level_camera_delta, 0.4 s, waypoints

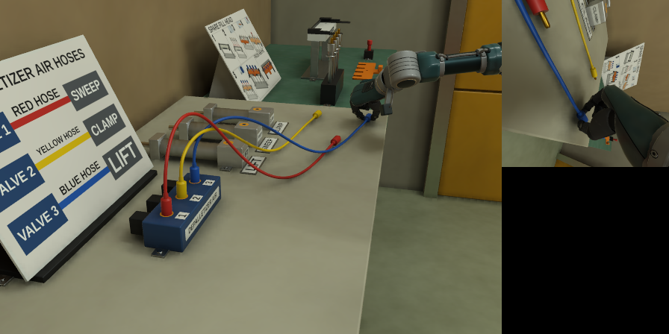R 317 465 1364, 29 79 54, -89 1 46, 2, tips 14 34 124, 17 60 126, 7 43 70, -10 40 63, -21 39 57. Base. Camera 1332, 0 41 91, 100 1 0

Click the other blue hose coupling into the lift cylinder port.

R499479500500500500498t504512496i500487495m500500495r500500495l500501496 B500500500
